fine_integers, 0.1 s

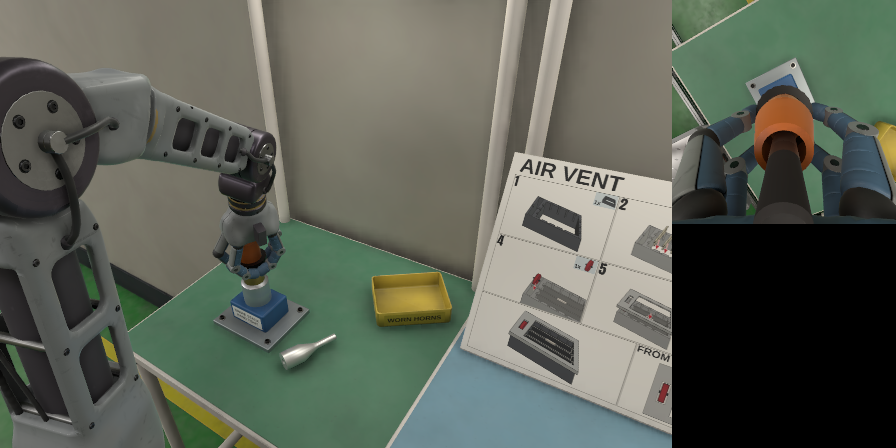R 702 165 146, 9 19 -98, 91 -41 0, 50, tips 18 -32 146, 18 34 147, -18 5 139, -18 -5 139. Camera 241 -374 684, 66 50 -55, 57 -82 -6
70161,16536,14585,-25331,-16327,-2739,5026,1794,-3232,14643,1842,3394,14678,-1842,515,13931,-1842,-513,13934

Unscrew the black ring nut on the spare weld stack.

70939,16438,14785,-20579,-21536,-2229,3530,1808,270,13341,1842,-1406,12578,-1842,-985,13031,-1842,987,13034
